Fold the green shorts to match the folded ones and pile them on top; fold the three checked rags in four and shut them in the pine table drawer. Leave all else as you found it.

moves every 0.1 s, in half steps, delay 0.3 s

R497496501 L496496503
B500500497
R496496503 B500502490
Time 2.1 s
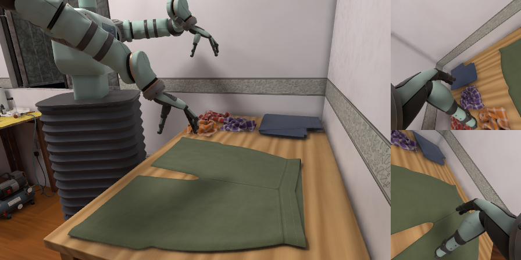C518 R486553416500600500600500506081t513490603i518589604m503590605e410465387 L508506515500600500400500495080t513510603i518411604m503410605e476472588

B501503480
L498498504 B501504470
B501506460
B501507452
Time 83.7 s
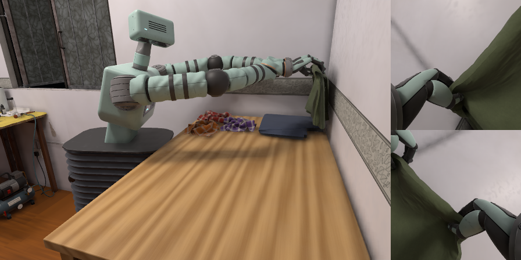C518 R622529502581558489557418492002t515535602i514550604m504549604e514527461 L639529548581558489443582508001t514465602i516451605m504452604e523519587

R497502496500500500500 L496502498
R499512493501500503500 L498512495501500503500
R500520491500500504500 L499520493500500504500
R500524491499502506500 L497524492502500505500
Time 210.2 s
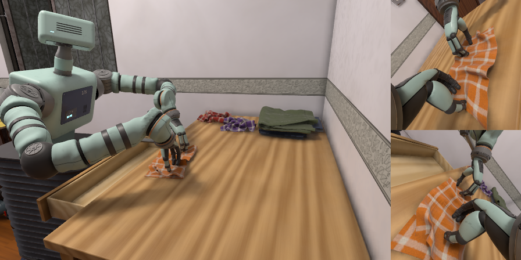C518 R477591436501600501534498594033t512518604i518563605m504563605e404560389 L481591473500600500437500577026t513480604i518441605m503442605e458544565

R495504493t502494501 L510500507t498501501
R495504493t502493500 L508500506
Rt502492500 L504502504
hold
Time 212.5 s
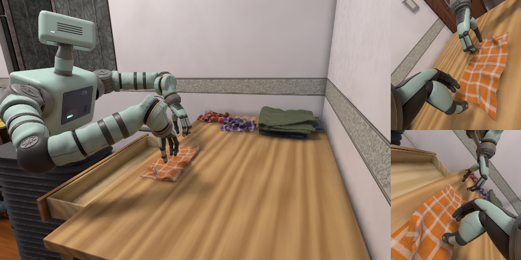C518 R475582437501600501535498594040t513513605i518565605m504566605e404555387 L483576480503600497434505575032t513483604i518438605m503438605e458536574

R502492532t500498500 L494456560497496496500t500503500i500497500m500498500
R501494534t500498500i500502500m500502500 L493458563497496496500i500498500m500498500
R502496532 L494460562496496498500t500502500i500498500m500497500
R502496528t500498500i500502500 L494464555496498498500i500498500
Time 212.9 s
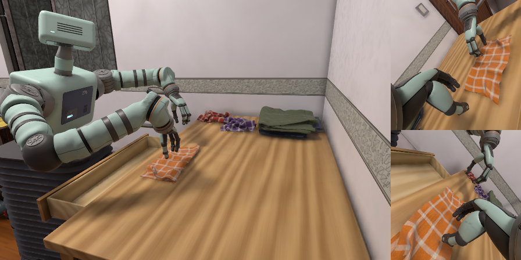C518 R476581442501600501535498594043t513511605i518567605m504568605e406555389 L482567491506600493433509573037t512486604i518436605m503436605e454531585

R500496522t500499500i500501500 L495472545t500502500
R499498515 L497480532498498499500
R500498509 L496488516
L497494505
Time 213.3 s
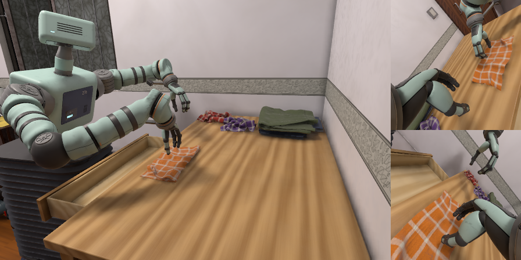C518 R477580449501600501534499594047t512510605i518569605m504569605e409555392 L481559504509599491431513571042t512488604i518434605m503433605e448526598

hold
hold
hold
hold
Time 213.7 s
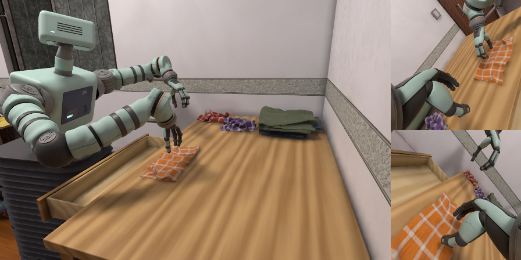C518 R477580451501600501535498594048t512509605i518570605m504569605e410555393 L481556508510599490431514571044t512489604i518433605m503432605e445524602

R498508499
R496522498
R496532498
R498534499e496530512
R498530499
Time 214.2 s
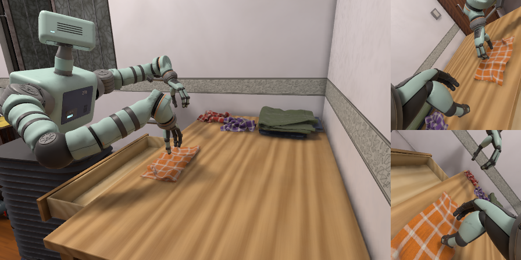C518 R477582451501600501535498594048t512509605i518570605m504569605e410556393 L481556508510599490431514571044t512489604i518433605m503432605e445524602

R498522499
R497516501
R497510501
R498506499
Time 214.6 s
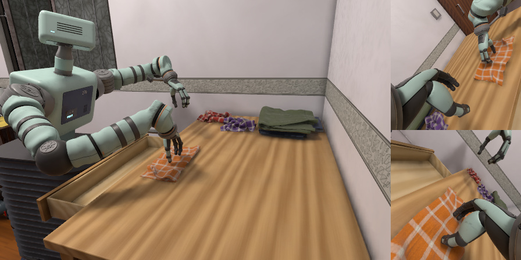C518 R477589451501600501535498594048t512509605i518570605m504569605e409561394 L481556508509599490431514571044t512489604i518433605m503432605e445524602

hold
hold
Rt501500500 L501498498
hold
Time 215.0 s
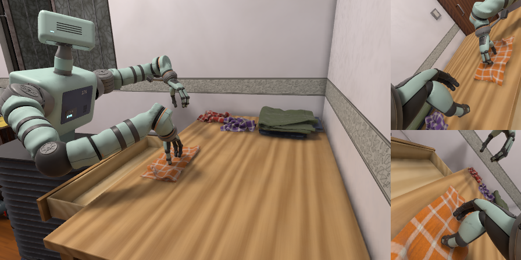C518 R477591451501600501535499594048t512509604i518570605m504569605e408562394 L481556508510599490431514571044t512489604i518433605m503432605e445524602

hold
Rt501502500i500498500m500499500
Rt501510500i500494500m500497500
Rt501519498i500488499m500494499
Rt502526495i500484498m500492499
Rt502526494i500485497m500491498
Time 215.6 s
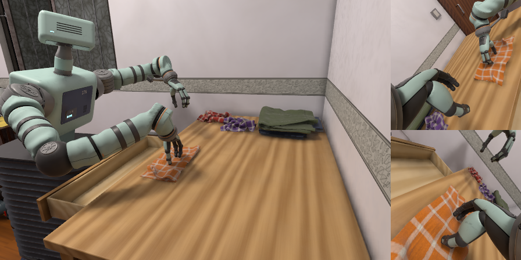C518 R477591451501600501535499594048t512509604i518570605m504569605e408562394 L481556508509599490431514571044t512489604i518433605m503432605e445525602

Rt501514497m500493500
Rt500502501i500496500
Rt499496502i500499501m500498501
Rt499494502i500501501
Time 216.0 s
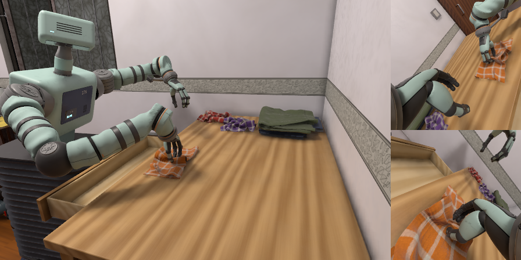C518 R477591451501600501534499594016t514530601i518556604m504561604e408562394 L481556508509599490431514571044t512489604i518433605m503432605e445525602

Rt500494502
Rt500491502i500505501m500502501
Rt500488502i500509501m500505501
Rt499487502i500510501m500506501
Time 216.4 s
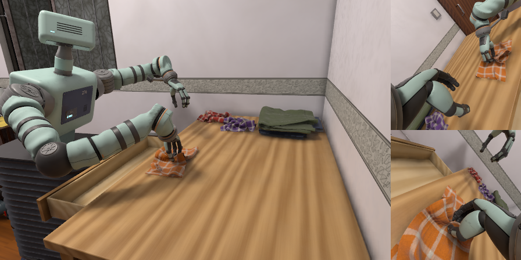C518 R477591451501600502535498594012t513531602i518553604m504557604e408563394 L481556508510599490431514571044t512489604i518433605m503432605e445524602

Rt499487502i500509501m500506501
Rt500487501i500506501m500505501
Rt500488501i500504501
Rt500489501
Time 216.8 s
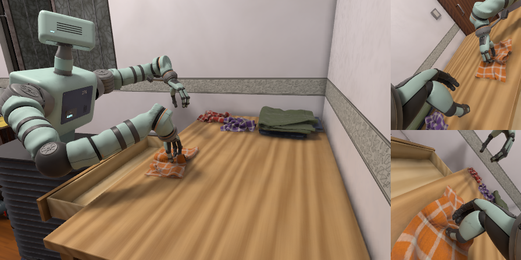C518 R477591451501600502535498594024t513524603i518559604m504560605e408562394 L481556508510599490431514571044t512489604i518433605m503432605e445524602

Rt500499501i500501500m500501500
Rt501512498i500493499m500496499
Rt502524494i500485497m500492498
Rt503534488i499479494m500489497
